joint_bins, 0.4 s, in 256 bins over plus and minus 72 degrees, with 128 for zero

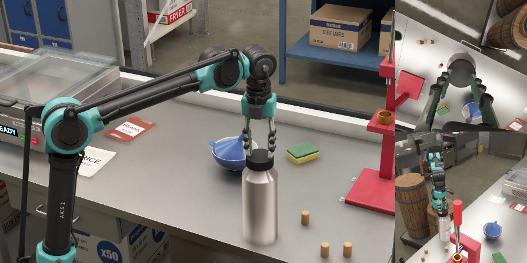R joints 54 13 80 0 90 126, 554 -521 288, 0 -1 -100, 0 100 -1, 45. Camera -926 -852 1204, 82 28 -49, 29 -95 -6

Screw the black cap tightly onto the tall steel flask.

128 132 110 128 129 128 236
